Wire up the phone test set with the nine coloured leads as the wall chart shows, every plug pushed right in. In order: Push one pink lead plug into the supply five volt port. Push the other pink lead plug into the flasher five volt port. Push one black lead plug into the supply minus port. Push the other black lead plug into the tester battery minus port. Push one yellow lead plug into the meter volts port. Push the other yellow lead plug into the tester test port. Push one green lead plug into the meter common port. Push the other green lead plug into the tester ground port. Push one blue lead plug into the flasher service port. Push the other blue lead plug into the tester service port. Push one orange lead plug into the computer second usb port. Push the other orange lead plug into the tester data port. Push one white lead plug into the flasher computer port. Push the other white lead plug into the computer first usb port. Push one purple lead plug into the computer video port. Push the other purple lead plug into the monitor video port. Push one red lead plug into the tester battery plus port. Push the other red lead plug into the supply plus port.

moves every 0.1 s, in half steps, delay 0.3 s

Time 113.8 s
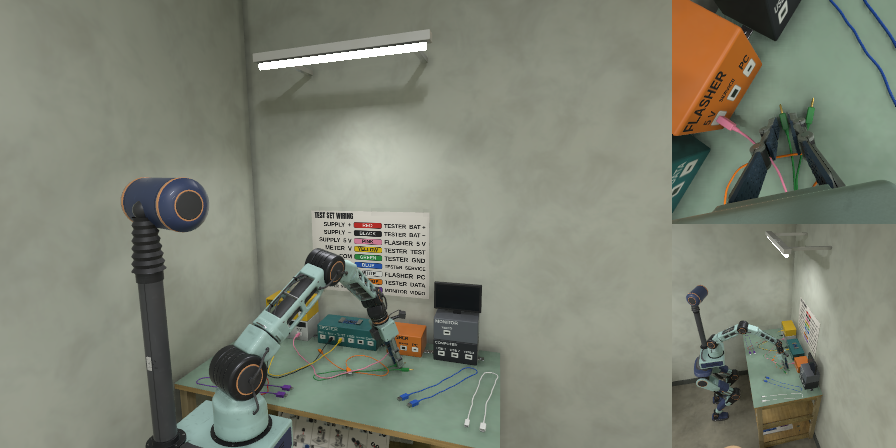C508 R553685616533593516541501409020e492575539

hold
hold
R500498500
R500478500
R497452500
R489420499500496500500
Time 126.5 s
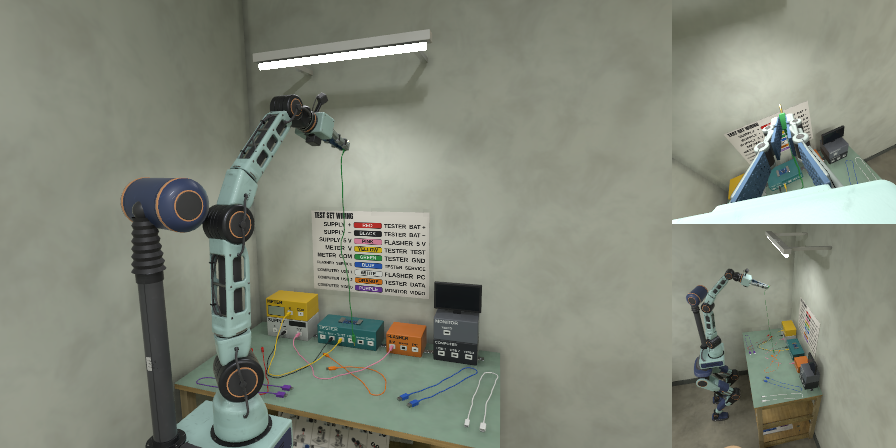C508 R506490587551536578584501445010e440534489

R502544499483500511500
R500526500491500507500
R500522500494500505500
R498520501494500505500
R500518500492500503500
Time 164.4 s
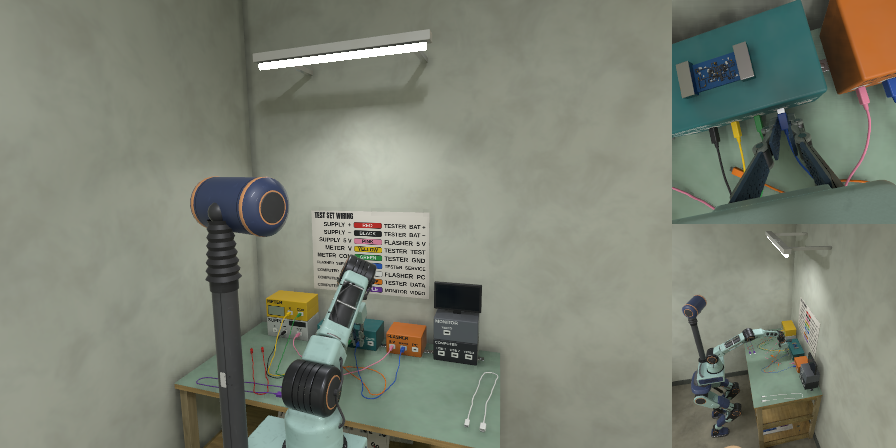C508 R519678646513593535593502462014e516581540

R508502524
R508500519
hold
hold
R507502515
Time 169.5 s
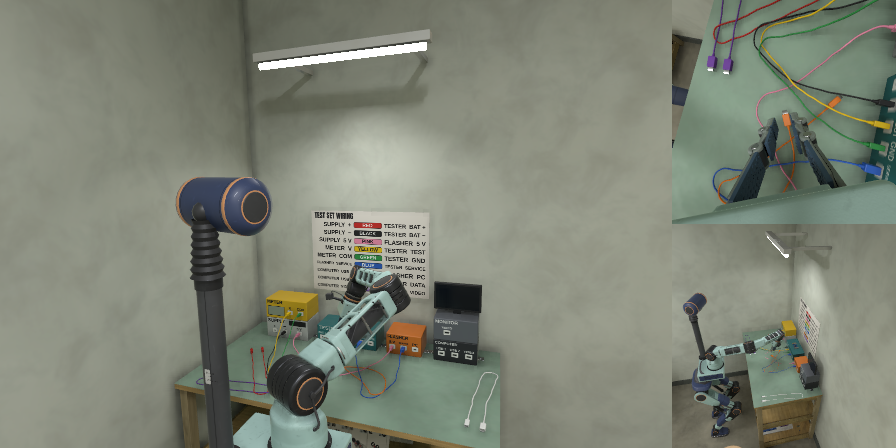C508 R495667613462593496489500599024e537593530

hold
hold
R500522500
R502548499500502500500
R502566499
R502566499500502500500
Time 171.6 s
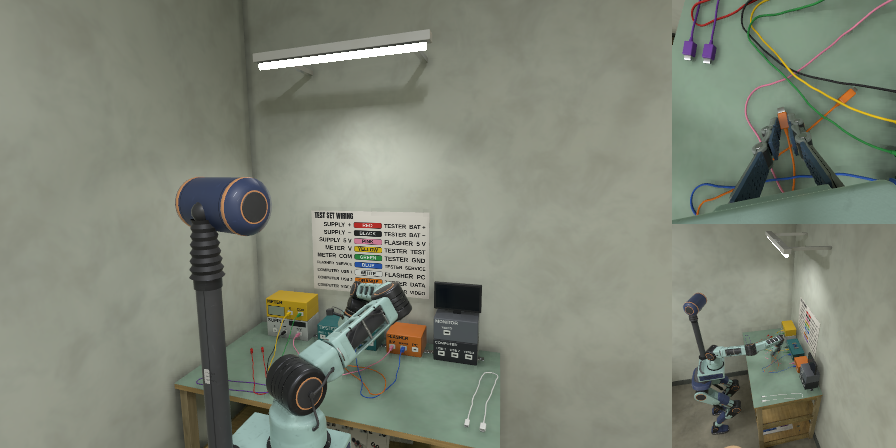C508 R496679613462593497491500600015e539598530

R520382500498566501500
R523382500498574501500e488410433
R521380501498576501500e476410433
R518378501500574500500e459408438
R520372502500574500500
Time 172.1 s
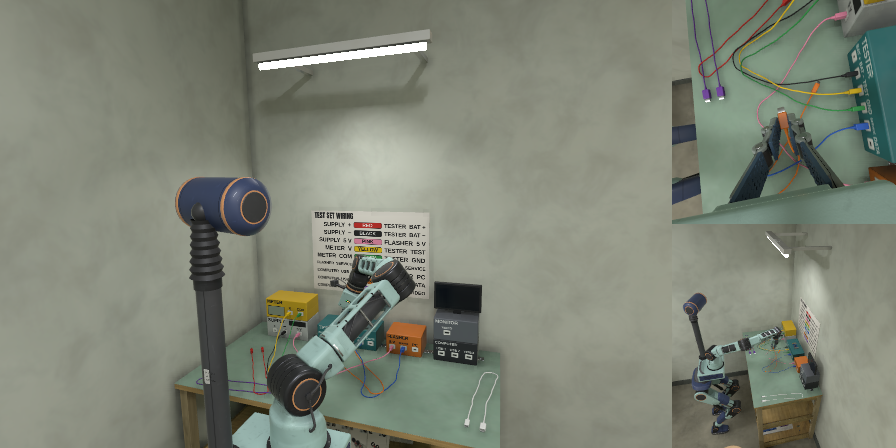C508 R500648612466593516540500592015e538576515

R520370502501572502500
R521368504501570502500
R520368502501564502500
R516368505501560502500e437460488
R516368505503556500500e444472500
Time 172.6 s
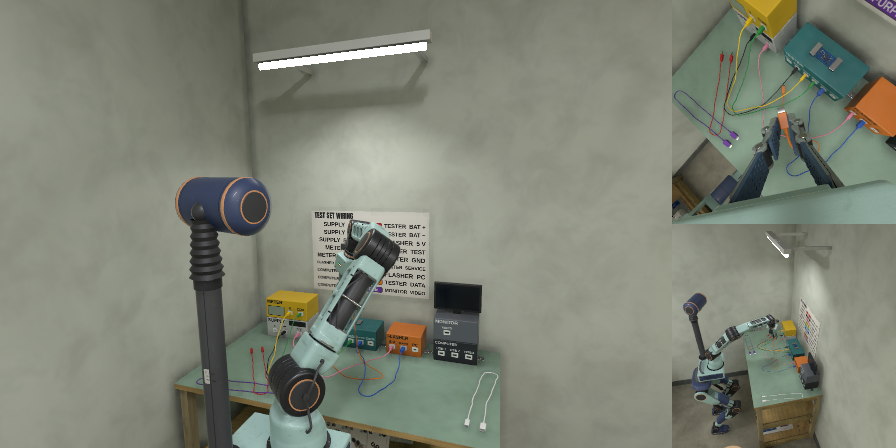C508 R505614612482592535589500545015e522553501

R518370504504554499500e447482511
R514372502509546498500e454486513
R511374501514538499500
R508380501519530498500
R508384501522524496500
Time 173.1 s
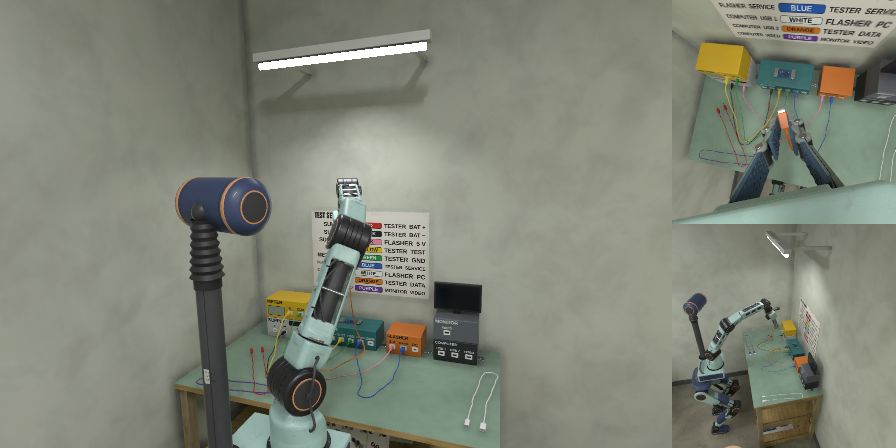C508 R510578613501590543600501496015e507545500

R506388501526516495500
R502390499529510492500
R500394497532504493500
R500398497534500491500
R502400499534500491500e485486461
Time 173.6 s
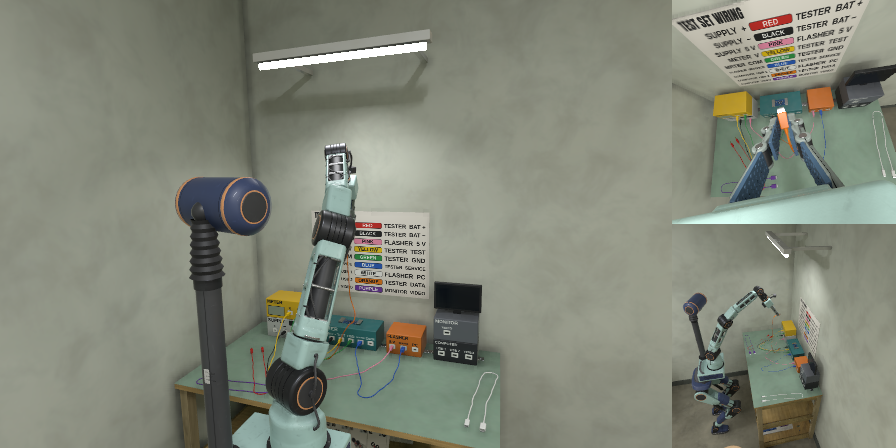C508 R511549612513581558597501477015e500543500

R499400498532500493500
R500402500532500493500
R499404498532500493500
R499408498532500493500
R500410500532500493500
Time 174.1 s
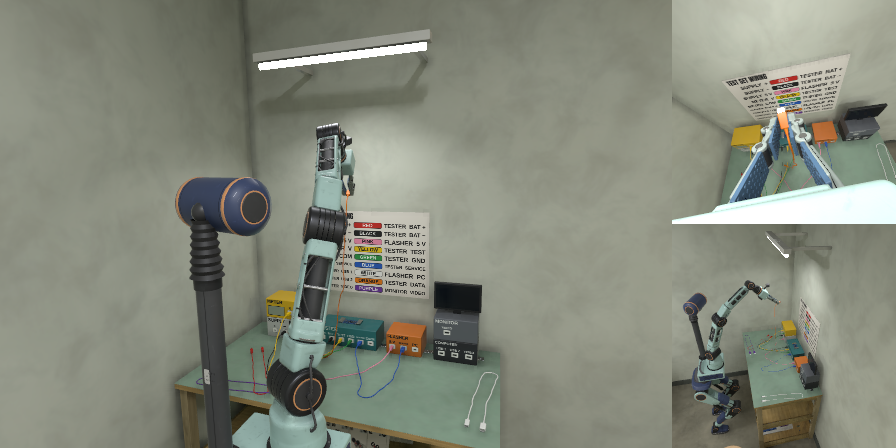C508 R511519611519556581597501476015e493538490

R500410500531500491500
R500412500531500491500
R500412500531500494500
R500414500531500494500
R500430500524500494500
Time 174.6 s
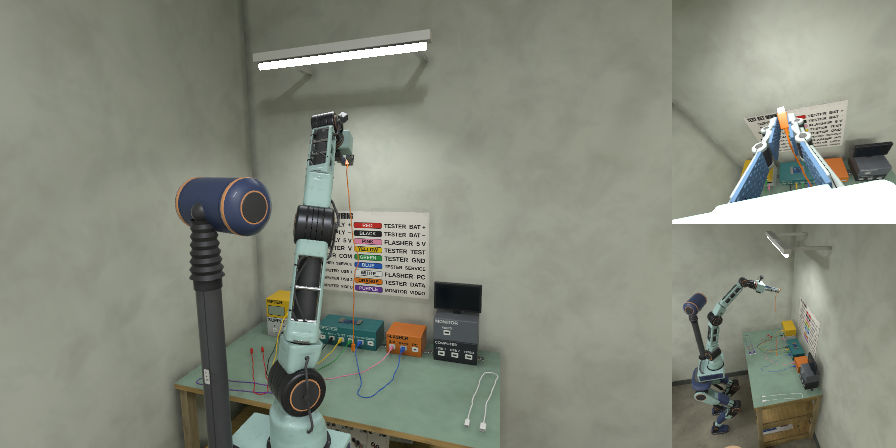C508 R511497611522532592597501477015e489536485

R500450500518500496500
R501474502510500497500
hold
R498498501
hold
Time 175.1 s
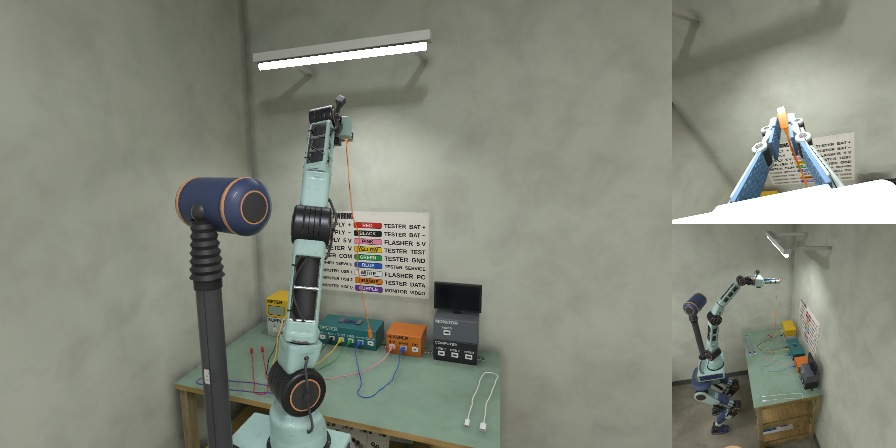C508 R511479610523511597597502477015e488536484

hold
hold
hold
hold
hold
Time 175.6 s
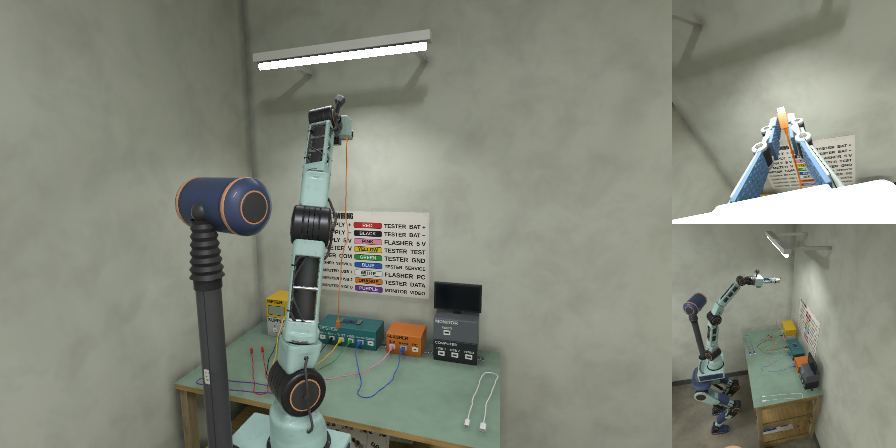C508 R510478611523510597597501477015e488536484

hold
hold
hold
hold
hold
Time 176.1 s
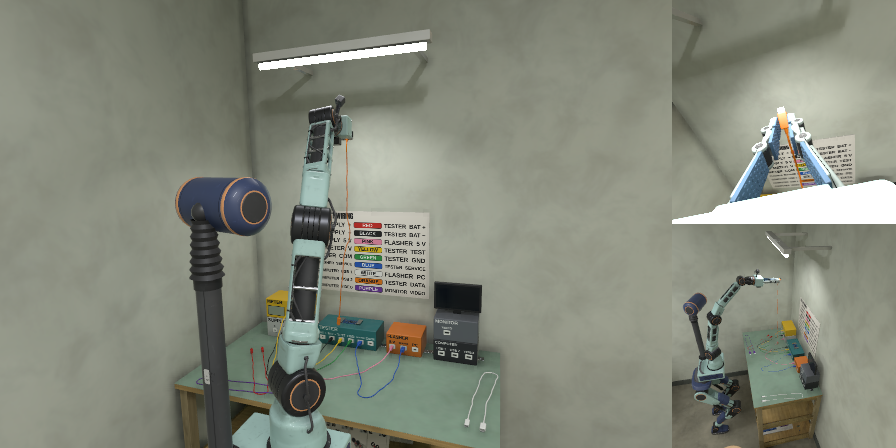C508 R510478611523510597597501477015e488536484

hold
hold
hold
hold
hold
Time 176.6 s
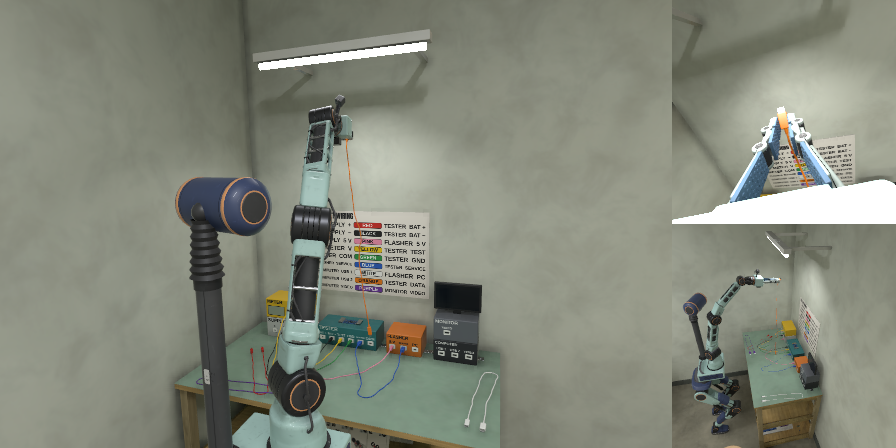C508 R510478611523510597597501477015e488536484

hold
hold
hold
hold
hold
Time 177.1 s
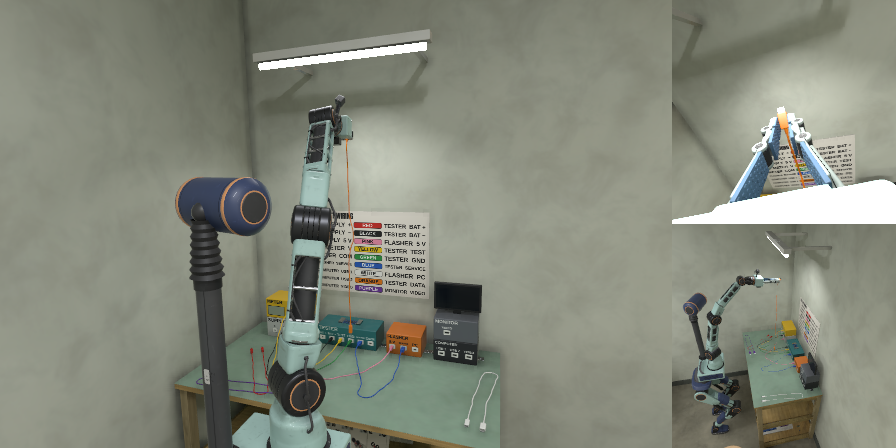C508 R510478611523510597597501477015e488536484

hold
hold
hold
hold
hold
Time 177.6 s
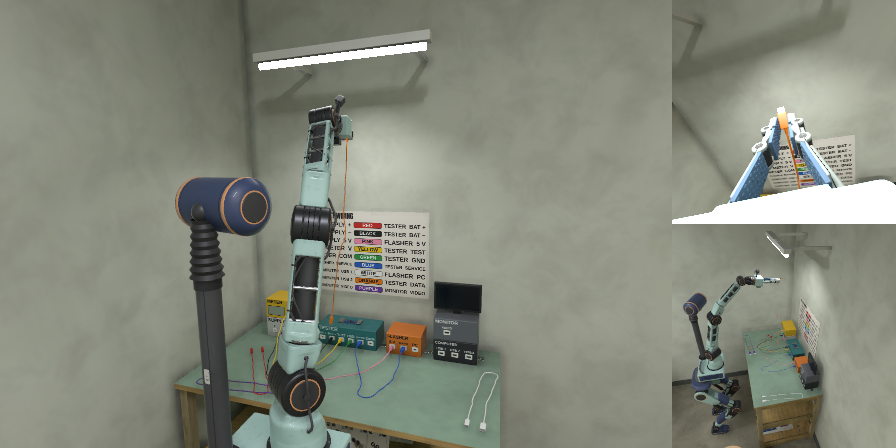C508 R510478611523510597597501477015e488536484

hold
hold
hold
hold
hold
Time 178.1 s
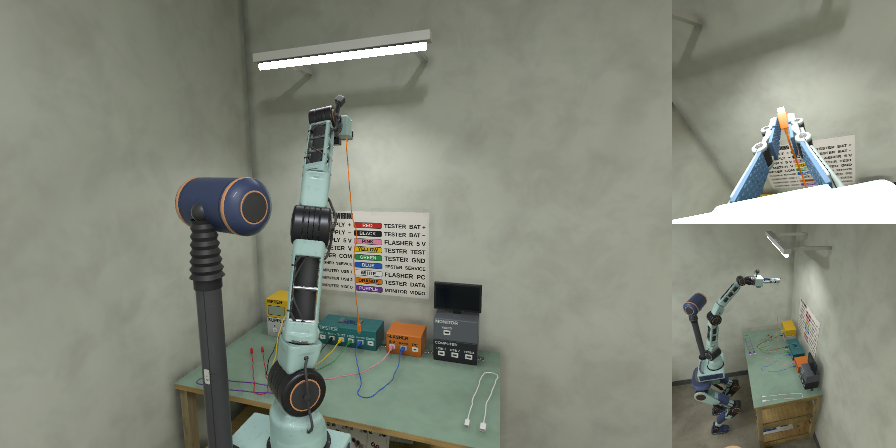C508 R510478611523510597597501477015e488536484

hold
hold
hold
hold
hold
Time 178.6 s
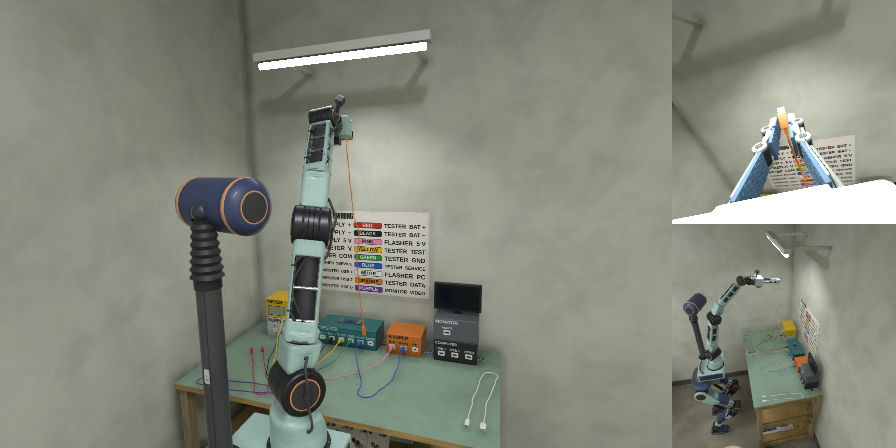C508 R510478611523510597597501477015e488536484

hold
hold
hold
hold
hold
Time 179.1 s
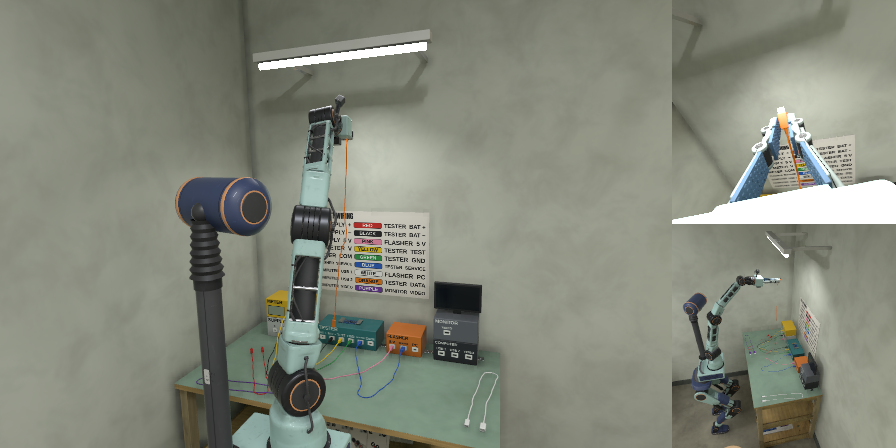C508 R510478611523510597597501477015e488536484

hold
hold
hold
hold
hold
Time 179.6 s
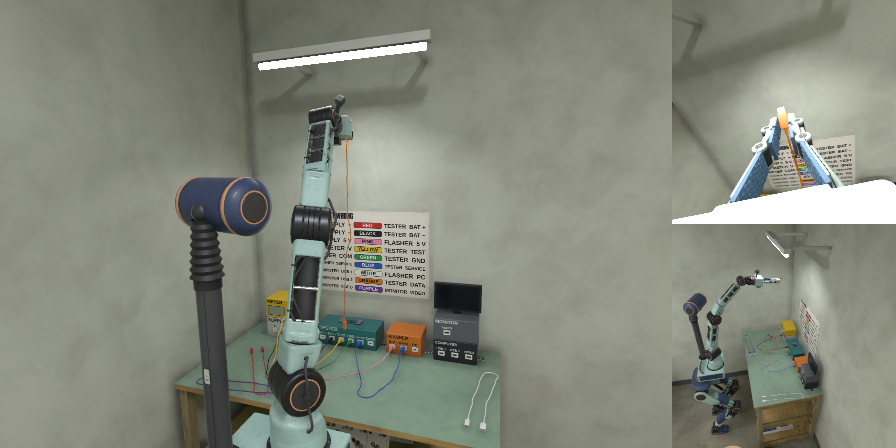C508 R510478611523510597597501477015e488536484

hold
hold
hold
hold
hold
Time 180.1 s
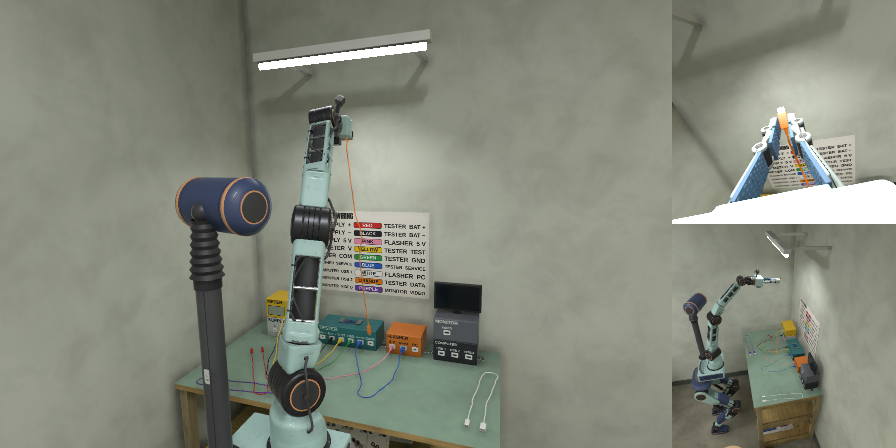C508 R510478611523510597597501477015e488536484

hold
hold
hold
hold
hold
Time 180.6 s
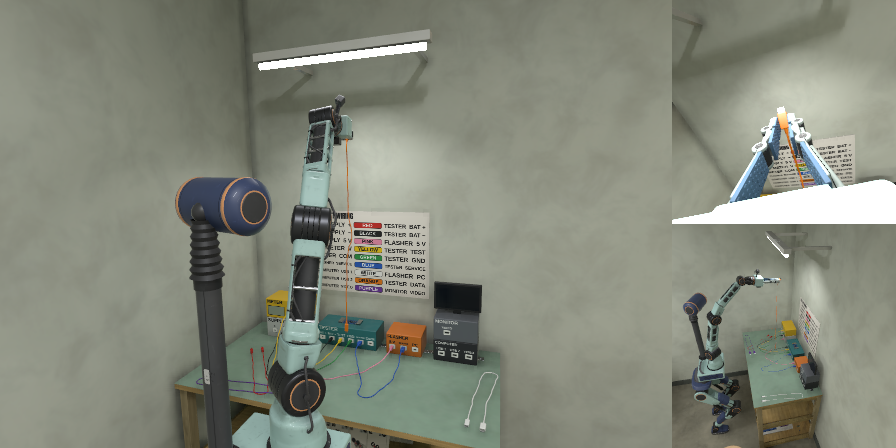C508 R510478611523510597597501477015e488536484

hold
hold
hold
hold
hold
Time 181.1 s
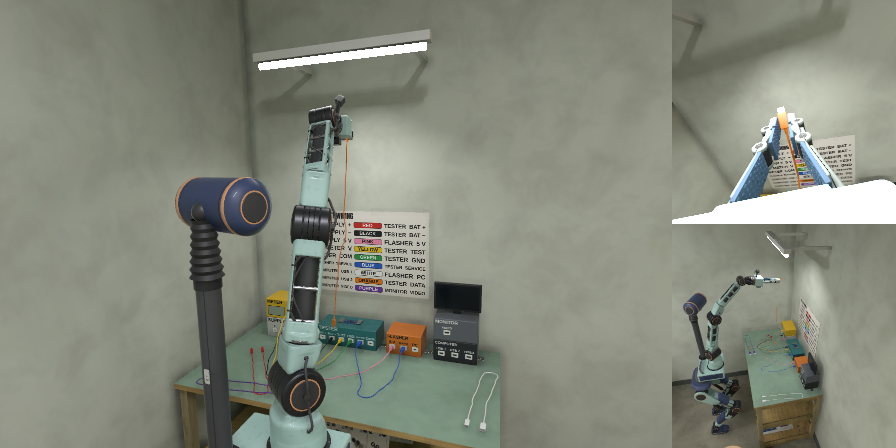C508 R510478611523510597597501477015e488536484

hold
hold
hold
hold
hold
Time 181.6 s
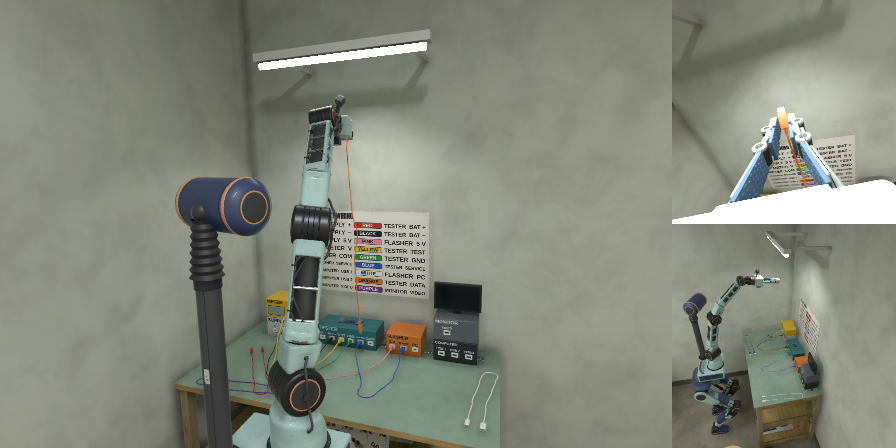C508 R510478611523510597597501477015e488536484

hold
hold
hold
hold
R498500494
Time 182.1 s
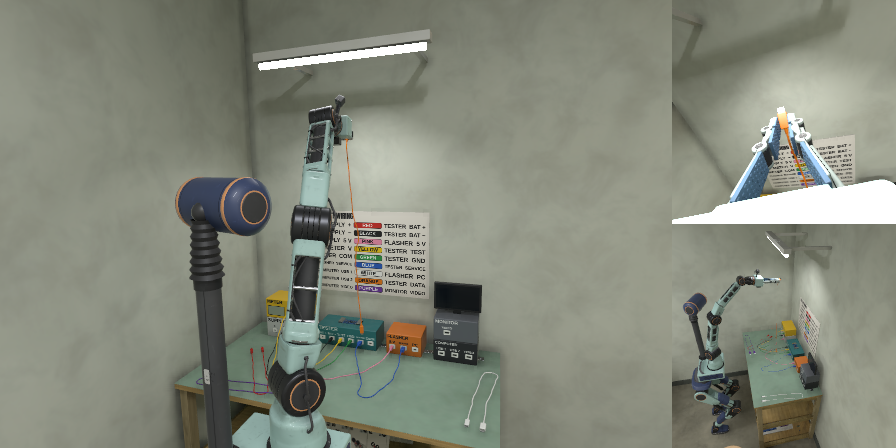C508 R510478611523510597597501477015e488536484

R495500486498500501500
R492500476496500501500
R488502471493500501500
R488504469494498502500
R488504469494498502500
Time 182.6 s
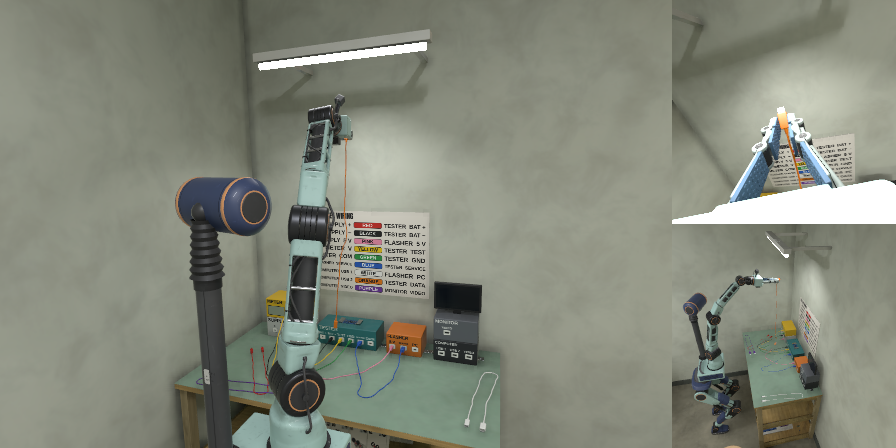C508 R509478608523512597597501477015e486536482

R488504469493500501500
R487504470493500501500
R487502470494498502500
R488502469494498502500e461498492
R489504470494500502500e462500494
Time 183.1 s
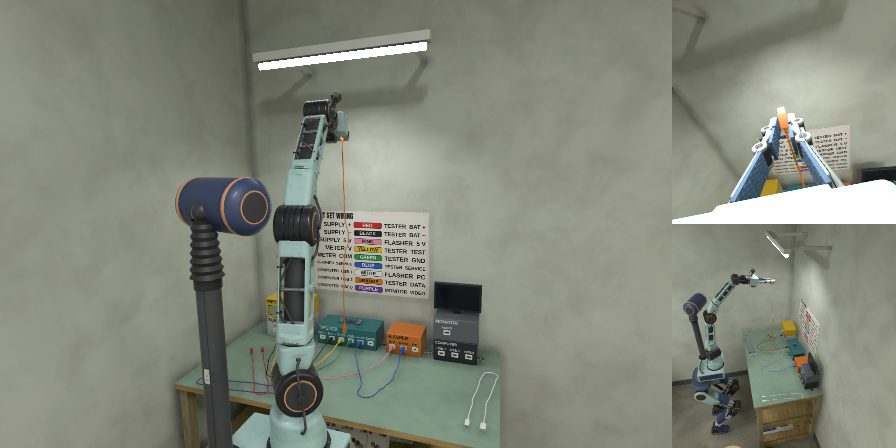C508 R506479600522517596598501478015e478535478

R485508471493500501500
R487524470487498503500
R488546469478498504500
R491576472467498506500
R489600473458500508500
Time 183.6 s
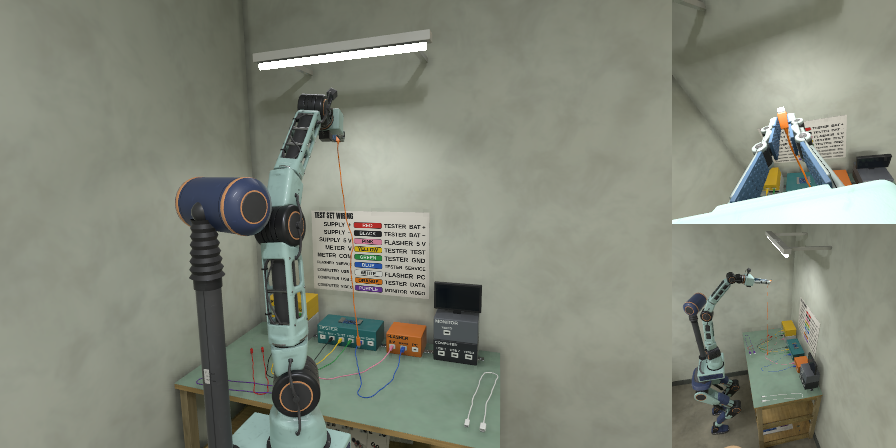C508 R502481593520523595598501479015e471535476

R493606478456500509500
R494598482459500509500
R498572491471500508500
R500546497481500505500
R499530498487500503500
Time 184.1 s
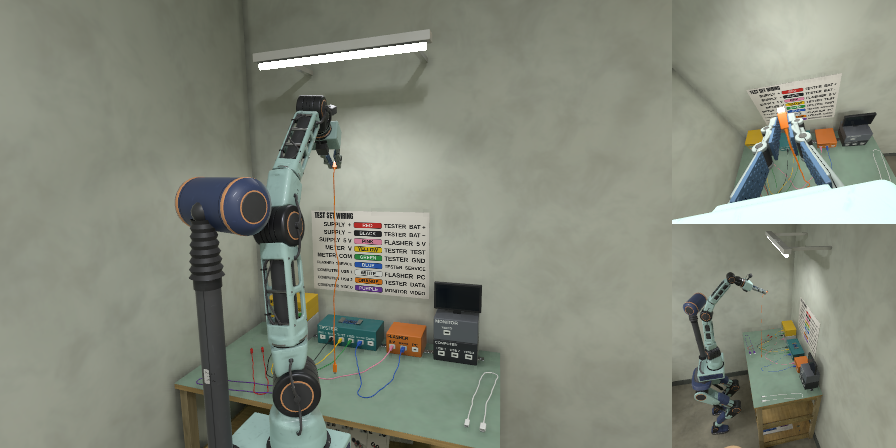C508 R500503586517554583598500480015e470535476

R500522500491500502500
R500520500491498502500
R500518500491498502500
R501518502491500502500
R500522500491500502500
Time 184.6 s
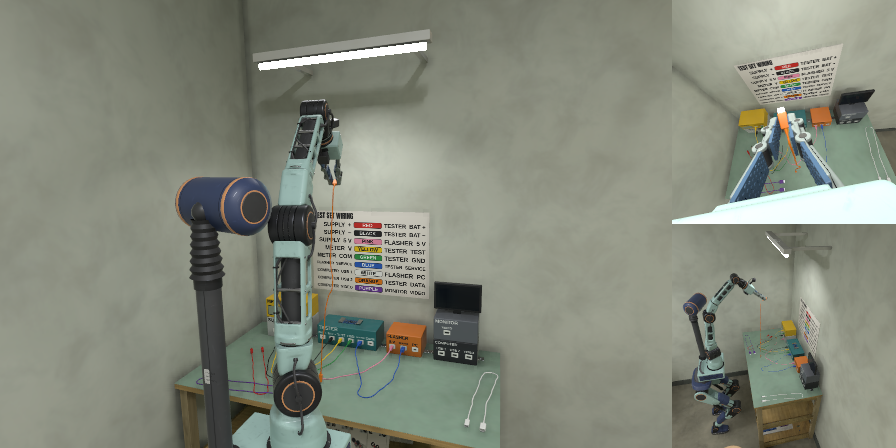C508 R500514585515567573598501480015e479535478

R509534495490504503500
R520550487485506504500
R537572476478510504500
R553592467472514507500
R563606461471518508500
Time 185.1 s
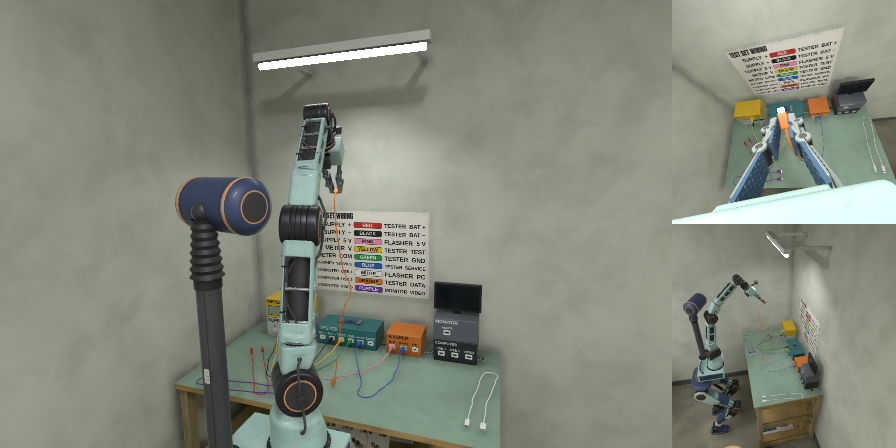C508 R501521585514573567598501478015e482535479

R563608461472518509500
R566608464475518510500e488500501
R569608469478518507500
R573608473484520505500
R574606478490518503500
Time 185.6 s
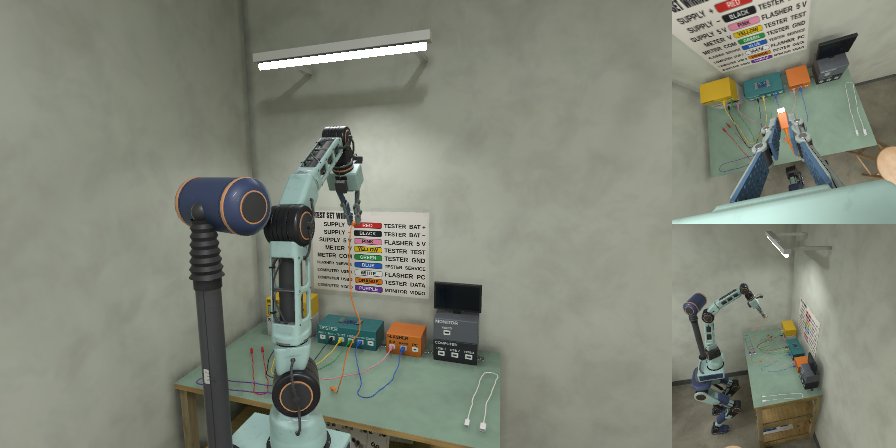C508 R516547576516588545594501465015e476534477

R578606483496518501500
R580604489500516500500
R581606493500514500500
R584606498499512498500
R583606506500508497500
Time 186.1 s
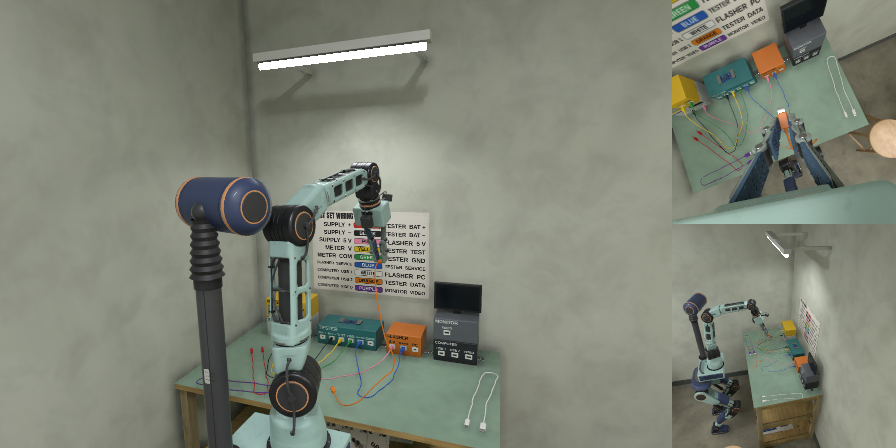C508 R536577570518593532586501449015e476534477

R581604516502504499500
R580604521502502499500e605522502
R579604527502500499500e607530508
R579604533503496498500
R575604538502494499500
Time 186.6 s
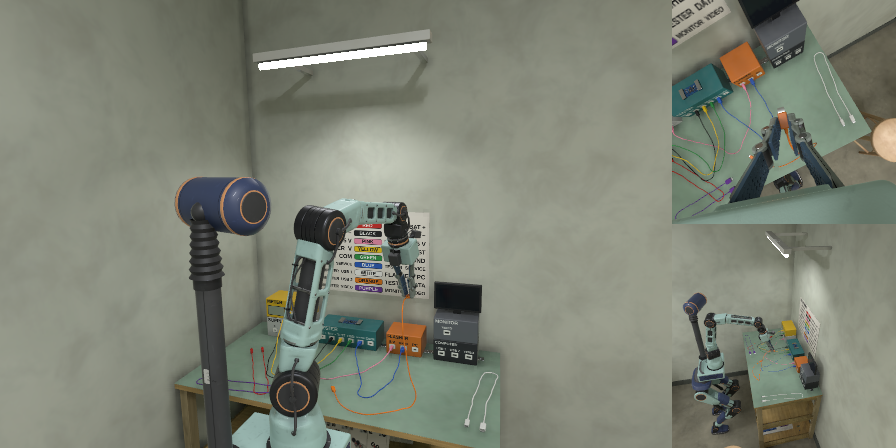C508 R559606571520593530582501443015e494536476

R573602542502492499500
R571604546503492498500
R569604550503490498500
R565602554502488496500e581576546
R561602556500486497500
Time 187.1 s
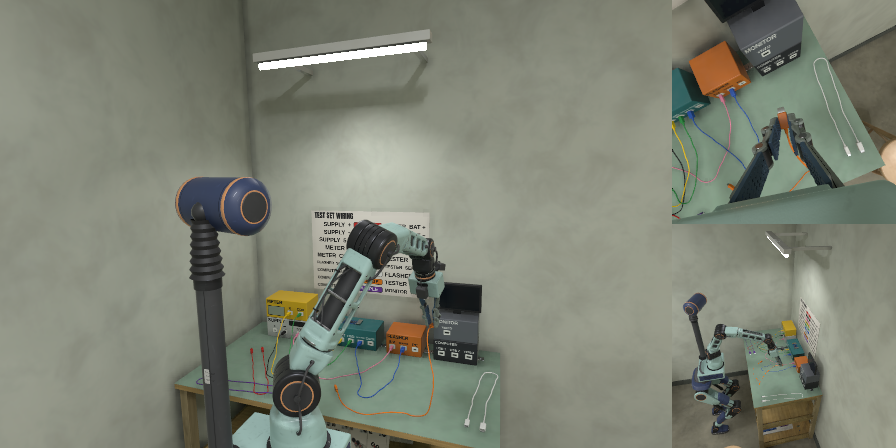C508 R582637581518593532585501447015e527551485

R557596557502484499500
R551592559503484498500
R547588560503486498500
R538574562502490496500
R530554561500494497500
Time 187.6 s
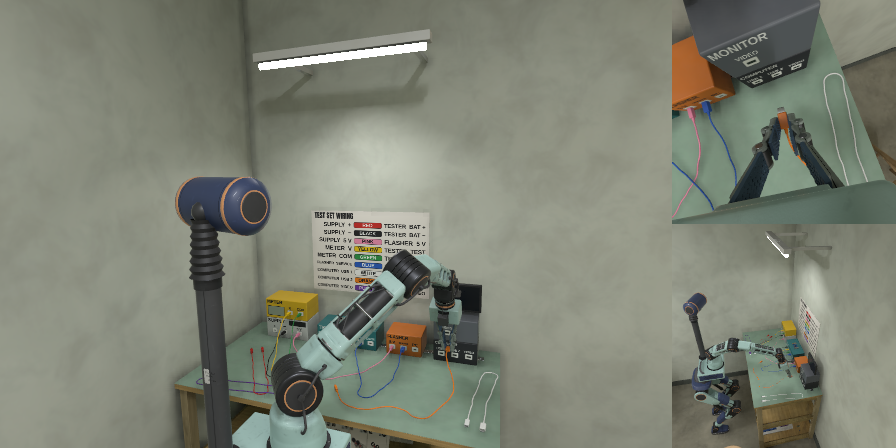C508 R597661594514593534590502457015e544569495

R521532552
R516518541
R508506524
R504500512
R502500503502500499500
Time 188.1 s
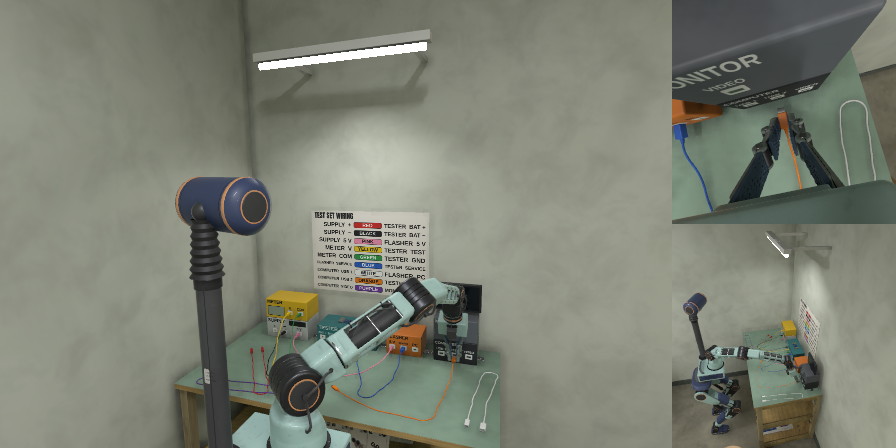C508 R605677608513593535593501463015e550593512

hold
hold
hold
R498498501
R498498504
R498498507502500499500
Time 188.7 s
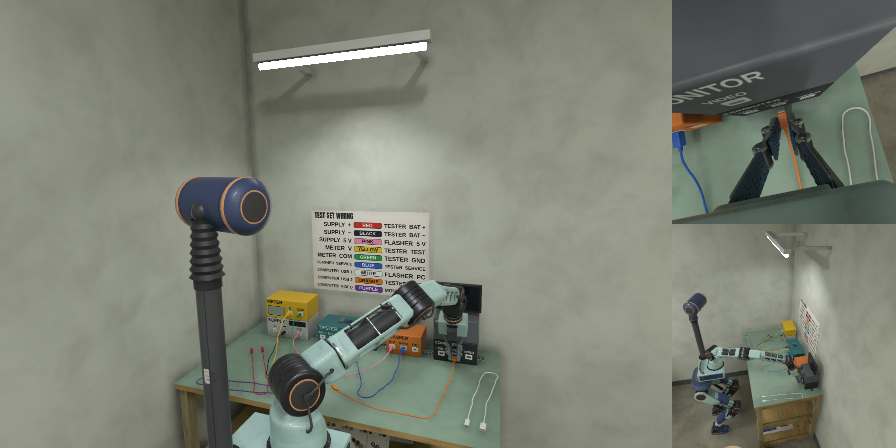C508 R606677610513593536593501463015e550594513

R499500508
R503500510
R504502512
R503502513
R504502515
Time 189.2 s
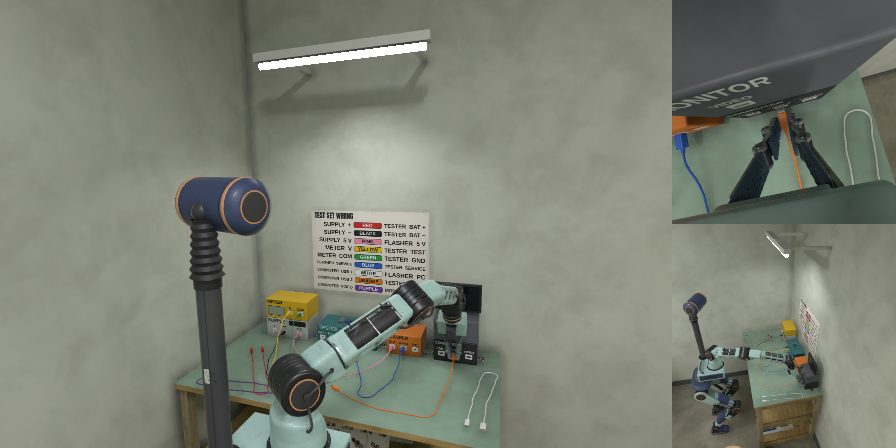C508 R606677611514592536593501463015e550594514

R505502519
R506502521
R506502524
R504502518
hold
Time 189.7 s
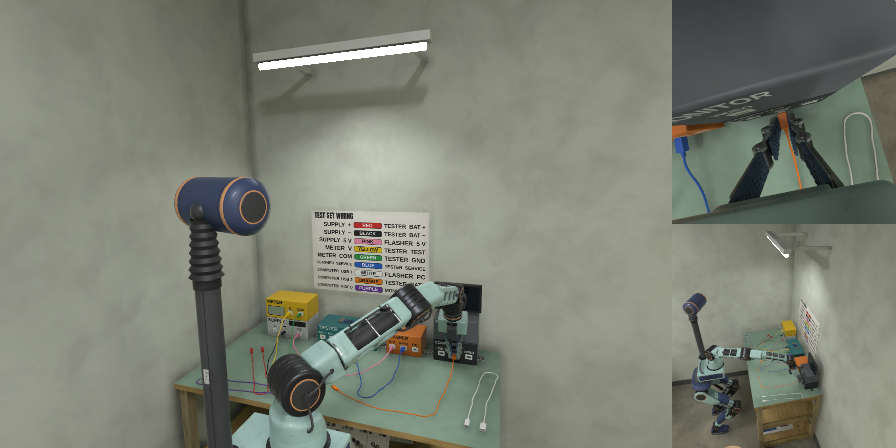C508 R607677613513593535593501463015e549598517

R504502515
R502502509
R499500506
R498500501
R496500498
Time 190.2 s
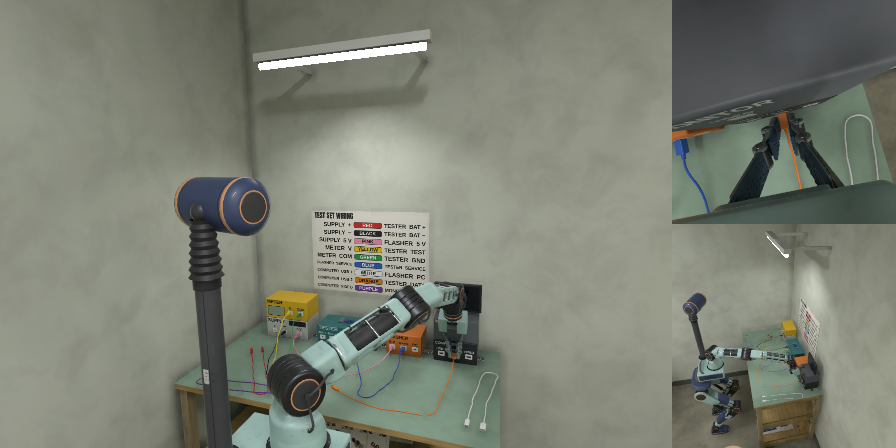C508 R607677613513593535593501463015e549598518

R496500498
R496500498
hold
hold
R500500500500500500500
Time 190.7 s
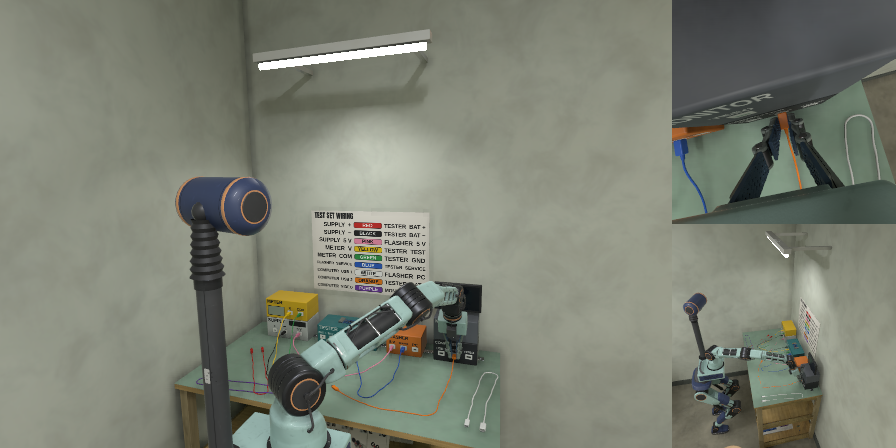C508 R607677613514592536593500463015e549596516

hold
hold
hold
R499500498500500500510
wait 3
R500496497
R496482488498498501500
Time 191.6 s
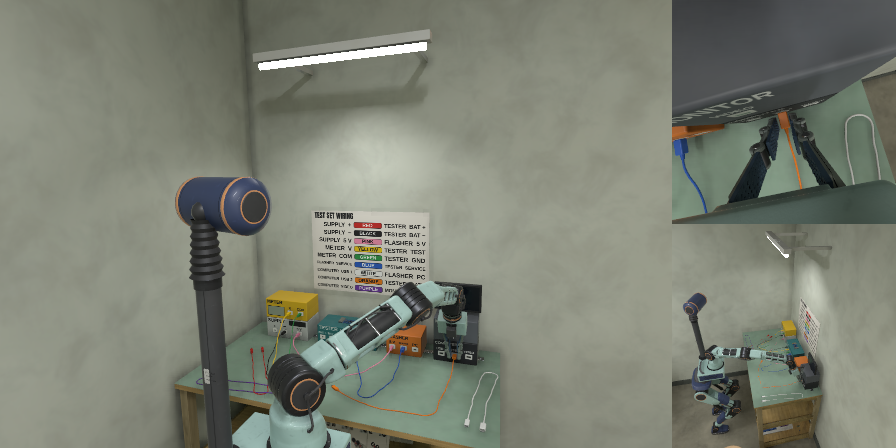C508 R607677613514592536593500463025e549595516

R486466475
R462452461501494502500
R435450452501486502500
R409468454498476501500
R389490462498470501500
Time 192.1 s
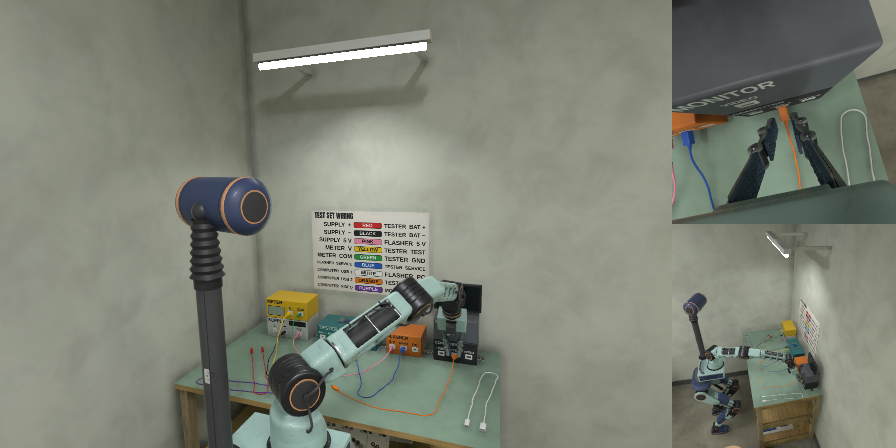C508 R603671608513592537594501465025e549587509

R382502465498468501500e485450451
R383502464498468501500e486458455
R383502467498468501500e485464461
R383502467498468501500
R382502465497466502500
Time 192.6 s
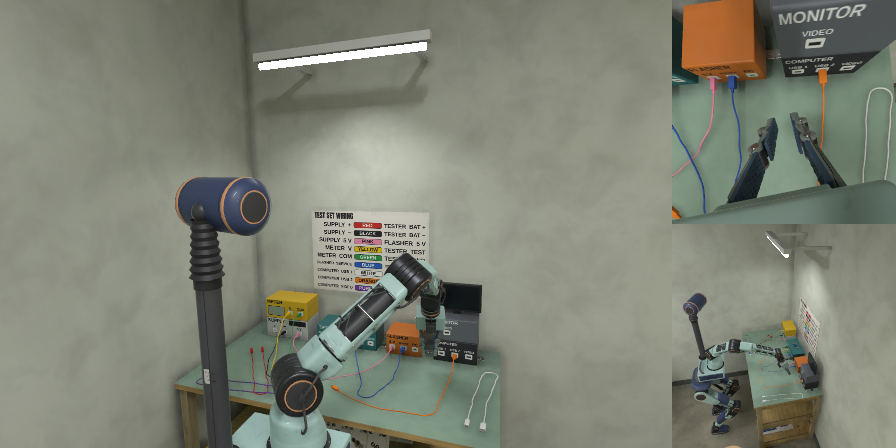C508 R577667599506592539599499487025e545571497

R383500467498466504497
R384500469500468503497
R384502469498468501500
R380502467498468501500
R383502467500468503500
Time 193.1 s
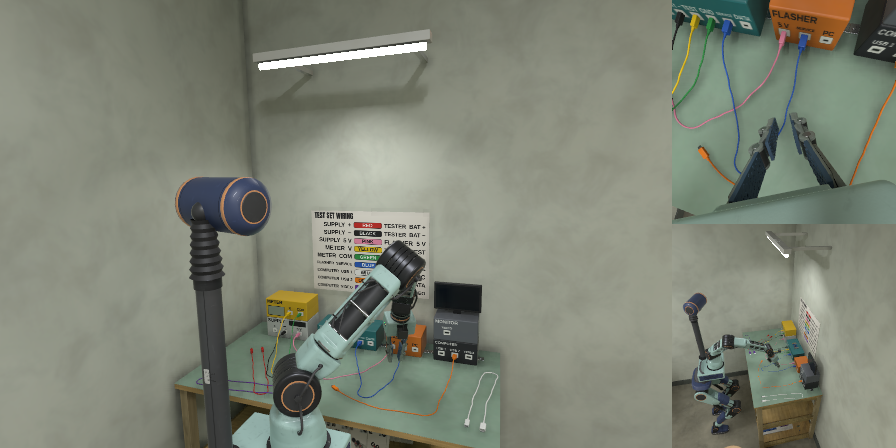C508 R546667590494592538599499517022e539561488

R386500467500468503500e493490491
R387502469498468501500e492492496
R393510470498470501500
R406518474498474501500
R442528484498484501500
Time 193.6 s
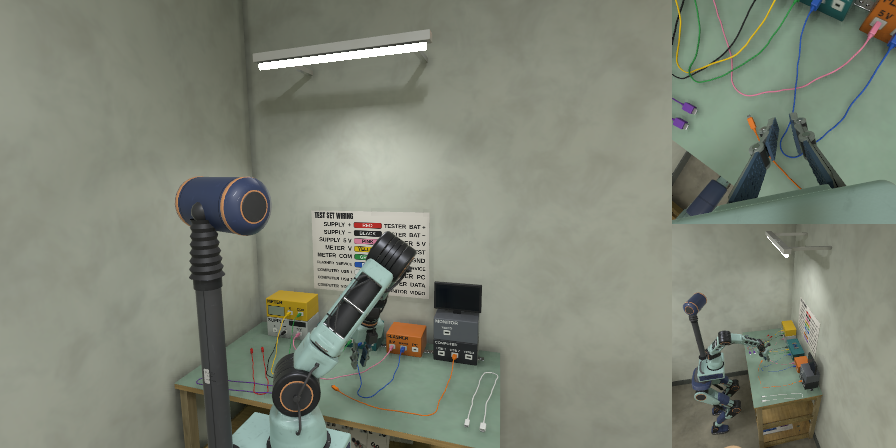C508 R514667581484592535589499545022e533555484

R478534494500492503500
R497526500
hold
hold
R500500500
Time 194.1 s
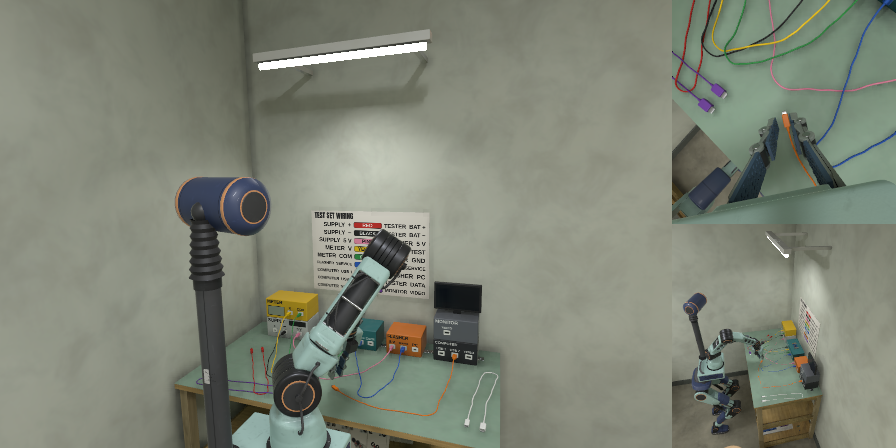C508 R498674577478592531581500559022e532555489

hold
hold
R501524502500502500500
R501546502500504500500
R498548501
R500534500
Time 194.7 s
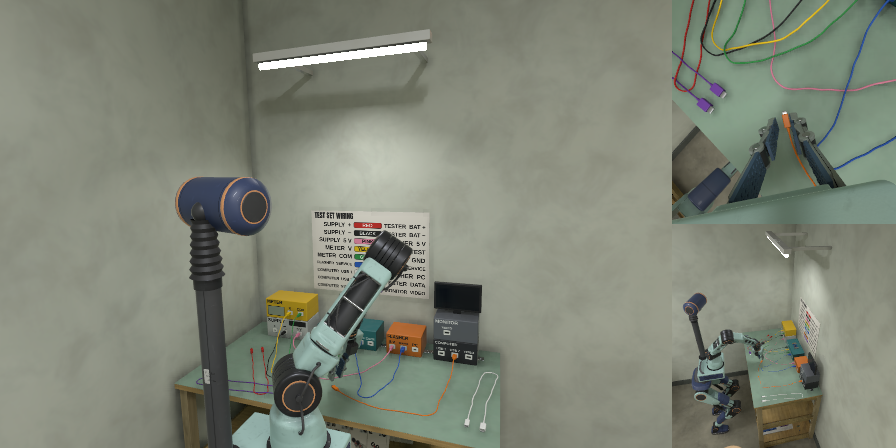C508 R498676577478592531581500558022e532556490

R500518500
R500506500502500499478
hold
hold
hold
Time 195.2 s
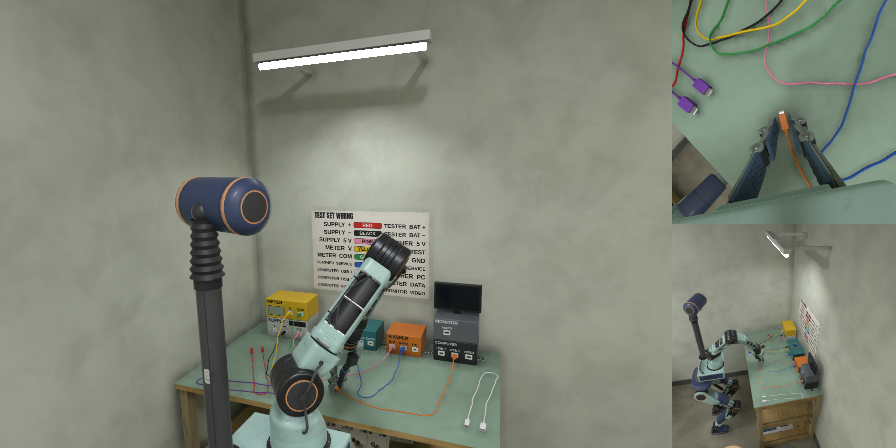C508 R497684577478592531582500557022e532558496

hold
hold
R500496500
R500476500
R502454506500504500500
R515438532500516500500
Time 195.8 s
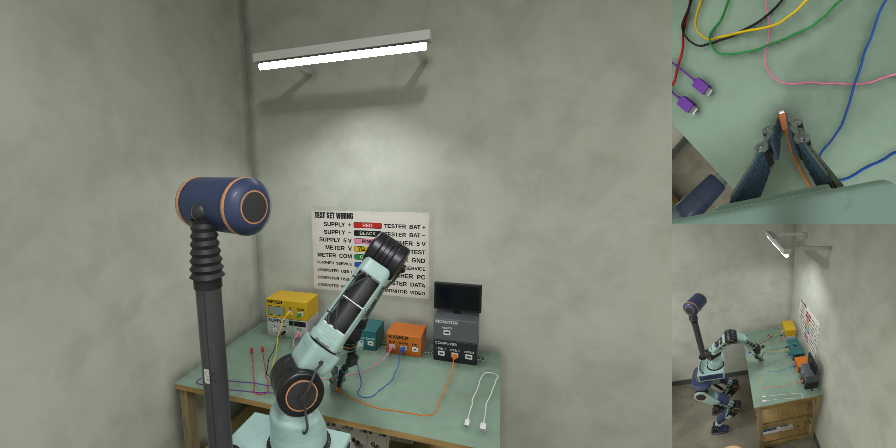C508 R497684577478592532582499557012e532558496

R528440559498530501500
R542460584498544501500
R549484599500552500500e465500560
R554494608502556499500
R555496607502556499500
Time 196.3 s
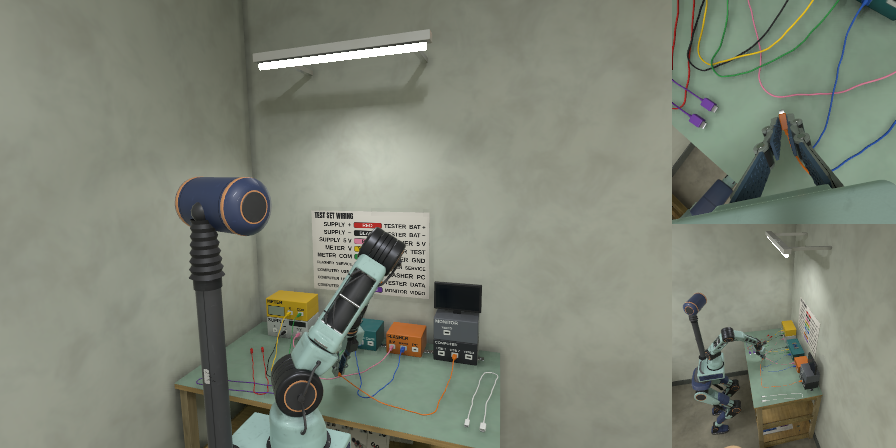C508 R501672584482592534588500547012e528553493

R554494608503556498500
R554496608502556496500
R552500606502554496500
R549506599503548498500e476550580
R540522583503532498500
